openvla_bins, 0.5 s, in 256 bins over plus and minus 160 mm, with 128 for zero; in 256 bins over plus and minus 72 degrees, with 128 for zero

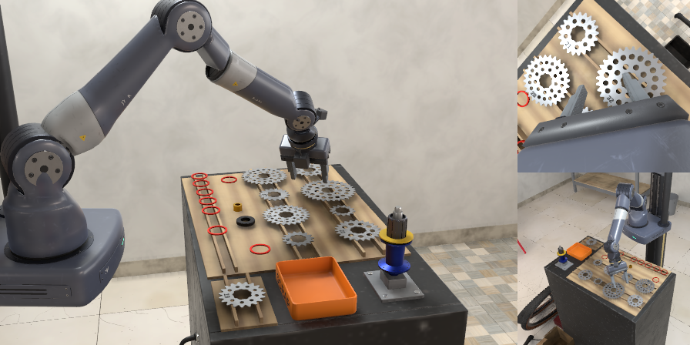R 125 7 1562, 17 64 75, 95 10 -29, 69. Base. Camera 624, -1 -93 -36

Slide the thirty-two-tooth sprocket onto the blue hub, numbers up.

129 132 129 128 128 128 160 128 128 128
